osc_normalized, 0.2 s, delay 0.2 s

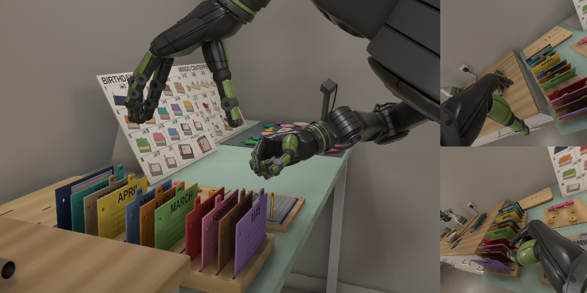R 408 -30 102, 12 93 -35, 99 -15 -5, 0, tips 15 36 124, 16 58 125, 7 44 74, -10 40 66, -22 40 59. L 457 239 240, 0 0 -100, -100 0 0, 96, tips 15 12 123, 21 -106 124, 4 -106 125, -13 -107 122, -28 -104 102. Base. Camera 261 763 331, 27 -93 -23, -96 -29 2

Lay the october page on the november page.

[0.014, 0.099, -0.063, -0.004, -0.005, -0.004, 0.98, 0.000, 0.000, 0.000, 0.000, 0.000, 0.000, 0.000, 0.000, 0.000, 0.000, 0.000, 0.000, 0.000, 0.000, 0.000, -0.001, 0.005, -0.001, 0.000, 0.000, 0.000, -1.00, 0.000, 0.000, 0.000, 0.000, 0.000, 0.000, 0.000, 0.000, 0.000, 0.000, 0.000, 0.000, 0.000, 0.000, 0.000, 0.000, 0.000, 0.000]
